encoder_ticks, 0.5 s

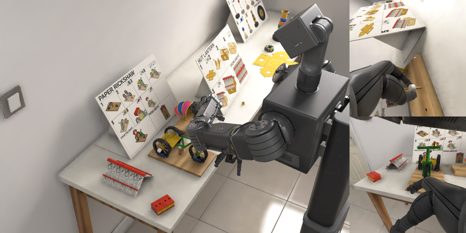R joints 52 42 -120 131 -29 -54 143, 279 13 840, -7 70 -71, 99 11 1, 81, tips 13 -8 104, 20 86 105, 5 87 105, -8 34 56, -18 33 50. L joints 59 -9 -90 58 20 -49 19, 565 -172 836, 44 25 -86, -50 87 0, 5, tips 13 -26 105, 14 -49 106, 6 -37 55, -8 -35 49, -18 -34 44. Torso joints 760. Base. Camera -263 1076 1984, 48 -64 -60, -80 -60 0
2645,2522,684,3534,1720,1433,3681,81,13,-8,104,20,86,105,5,87,105,-8,34,56,-18,33,50,2722,1940,1027,2703,2277,1486,2260,5,13,-26,105,14,-49,106,6,-37,55,-8,-35,49,-18,-34,44,760,0,0,2048

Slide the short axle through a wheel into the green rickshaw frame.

2645,2522,684,3535,1720,1432,3680,80,13,-7,105,20,86,105,5,87,105,-8,34,56,-18,33,50,2757,1970,1033,2774,2316,1447,2271,0,14,-36,102,15,-39,103,5,-37,55,-8,-35,48,-17,-34,45,760,0,0,2048
